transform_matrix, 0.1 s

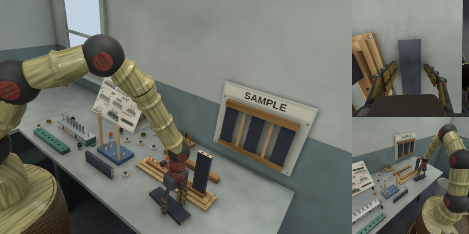R 410 -437 24, 0 0 -100, -93 36 0, 82. Base. Camera -219 -688 812, 80 35 -48, 44 -89 9
matrix: -0.359 -0.933 -0.002 0.410 -0.933 0.359 -0.001 -0.437 0.002 0.001 -1.000 0.024; gripper: 0.082
base: 0.000 0.000 0.000

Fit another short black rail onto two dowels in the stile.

matrix: -0.359 -0.933 -0.003 0.411 -0.933 0.359 0.000 -0.436 0.001 0.003 -1.000 0.024; gripper: 0.042
